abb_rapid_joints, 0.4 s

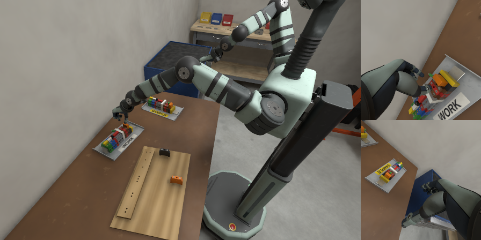R joints 150 19 54 123 55 -4 8, 460 -88 278, 0 0 -100, 100 0 0, 81, tips 13 -10 103, 18 89 104, 3 89 105, -11 90 102. L joints 114 8 -14 67 -5 -9 -1, 672 355 102, -1 12 -99, -99 -14 -1, 16, tips 12 -20 105, 13 -59 105, 6 -37 62, -8 -34 55. Torso joints 780. Base. Camera 72 726 718, 40 -62 -68, -82 -58 5
T_ROB_R: MoveAbsJ [150.1,18.9,54.0,123.0,55.2,-4.1,8.3], vmax, fine, tool0;
T_ROB_R: g_MoveTo 80.6;
T_ROB_R: Set_thumb [12.5,-10.3,103.3];
T_ROB_R: Set_index [17.8,89.0,104.3];
T_ROB_R: Set_middle [3.3,89.5,105.3];
T_ROB_R: Set_ring [-10.5,89.9,102.2];
T_ROB_L: MoveAbsJ [114.4,7.6,-13.8,67.3,-4.9,-9.0,-1.2], vmax, fine, tool0;
T_ROB_L: g_MoveTo 15.7;
T_ROB_L: Set_thumb [12.1,-19.7,104.6];
T_ROB_L: Set_index [12.5,-59.1,105.2];
T_ROB_L: Set_middle [5.7,-36.9,62.3];
T_ROB_L: Set_ring [-8.0,-34.1,55.2];
Set_torso [779.9];
Set_base [0.0,0.0,0.0];

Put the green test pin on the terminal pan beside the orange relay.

T_ROB_R: MoveAbsJ [150.1,19.0,53.9,123.0,55.2,-4.0,8.2], vmax, fine, tool0;
T_ROB_L: MoveAbsJ [108.3,18.9,-12.3,47.7,-17.2,-22.6,-7.2], vmax, fine, tool0;
T_ROB_L: g_MoveTo 16.1;
T_ROB_L: Set_thumb [12.0,-20.0,104.8];
T_ROB_L: Set_index [12.5,-59.2,105.3];
T_ROB_L: Set_middle [5.7,-37.0,62.5];
T_ROB_L: Set_ring [-8.0,-33.6,54.7];
Set_base [0.1,-0.1,0.0];
